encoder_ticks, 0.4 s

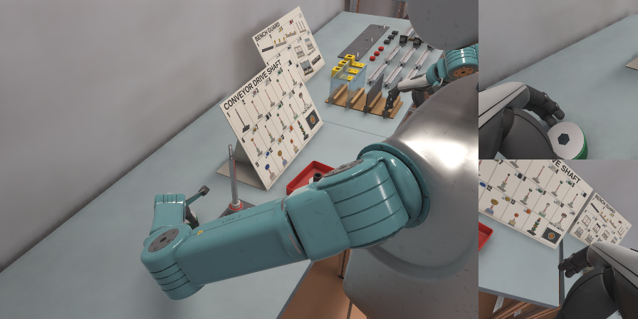R joints 51 86 -59 135 47 -60 59, 404 -338 213, 0 0 -100, 100 0 0, 96, tips 15 -12 123, 21 106 124, 4 106 125. L joints 53 47 -72 70 59 -24 49, 587 290 32, 8 -42 -91, -98 -19 0, 62, tips 16 -8 125, 24 -86 126, 6 -85 126. Torso joints 352. Base. Camera -194 554 844, 69 -39 -61, -54 -84 -6
2628,3030,1375,3578,2587,1368,2717,96,15,-12,123,21,106,124,4,106,125,2646,2577,1224,2844,2717,1779,2609,62,16,-8,125,24,-86,126,6,-85,126,352,0,0,2048

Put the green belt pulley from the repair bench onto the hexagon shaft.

2628,3029,1375,3578,2587,1368,2717,96,15,-12,123,21,106,124,4,106,125,2639,2564,1221,2820,2722,1795,2597,36,16,-13,125,24,-78,126,6,-77,125,352,0,0,2048
